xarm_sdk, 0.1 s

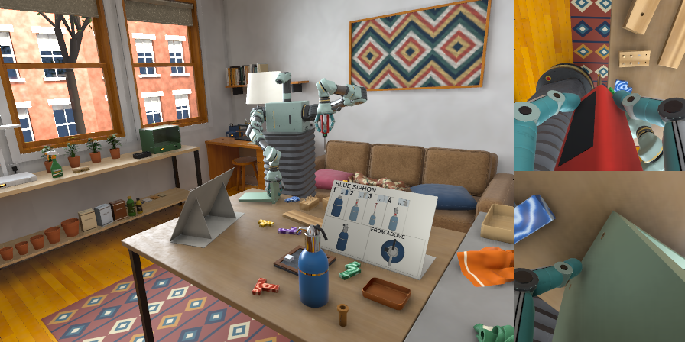R 513 98 44, -3 -5 -100, 18 -98 5, 43, tips 0 -29 147, 27 15 147, -25 14 146. L 419 393 420, 2 2 -100, 96 28 2, 39, tips 0 24 145, 21 -19 145, -28 -6 145. Base. Camera 2261 911 705, -85 -45 -26, -45 89 -7
right.set_servo_cartesian([512.8, 98.0, 44.3, 177.2, 2.2, 10.1])
right.set_gripper_position(258)
right.move_thumb(0.0, -29.4, 146.7)
right.move_index(27.0, 14.5, 146.7)
right.move_middle(-25.3, 13.6, 145.8)
left.set_servo_cartesian([418.5, 392.5, 420.2, 178.6, -0.7, 106.3])
left.set_gripper_position(231)
left.move_thumb(0.0, 24.3, 144.7)
left.move_index(20.8, -19.4, 144.8)
left.move_middle(-28.4, -6.4, 144.9)
base.move(0.0, 0.0, 0.0)

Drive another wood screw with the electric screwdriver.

right.set_servo_cartesian([511.9, 98.2, 43.7, 177.2, 2.3, 10.1])
right.set_gripper_position(244)
right.move_thumb(0.0, -28.5, 146.8)
right.move_index(24.2, 13.6, 146.6)
right.move_middle(-25.6, 13.6, 145.8)
left.set_servo_cartesian([418.6, 392.5, 421.1, 178.6, -0.6, 106.3])
left.set_gripper_position(142)
left.move_thumb(0.0, -13.4, 118.6)
left.move_index(-21.9, 10.0, 103.8)
left.move_middle(21.7, 14.3, 102.9)
base.move(-0.1, -0.1, 0.0)
